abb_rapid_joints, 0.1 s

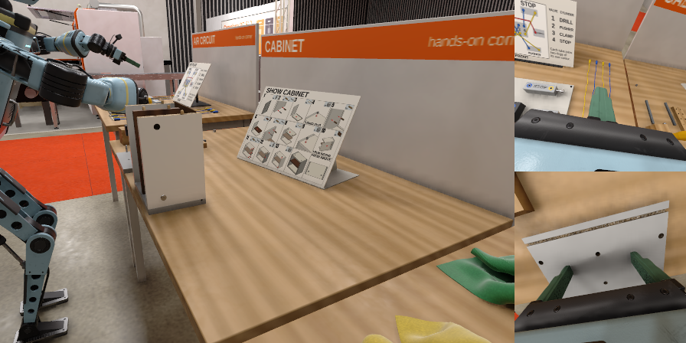R joints 86 52 -83 104 70 -79 53, 463 -276 788, 0 0 -100, -1 -100 0, 106. L joints 126 78 -99 116 50 -44 51, 594 392 1085, 87 -7 -50, -8 -100 -1, 0. Torso joints 430. Base. Camera 278 -1516 1139, 45 83 -33, 88 -48 1
T_ROB_R: MoveAbsJ [86.3,52.5,-83.1,104.2,69.9,-79.5,53.3], vmax, fine, tool0;
T_ROB_R: g_MoveTo 105.6;
T_ROB_L: MoveAbsJ [125.7,77.9,-98.8,116.1,50.4,-44.5,51.3], vmax, fine, tool0;
T_ROB_L: g_MoveTo 0.0;
Set_torso [430.1];
Set_base [0.0,0.0,0.0];

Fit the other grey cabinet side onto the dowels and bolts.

T_ROB_R: MoveAbsJ [84.0,55.4,-83.8,109.8,67.9,-78.8,56.0], vmax, fine, tool0;
T_ROB_R: g_MoveTo 105.9;
T_ROB_L: MoveAbsJ [125.9,77.8,-98.7,116.1,50.5,-44.7,51.3], vmax, fine, tool0;
Set_base [0.1,0.0,0.0];
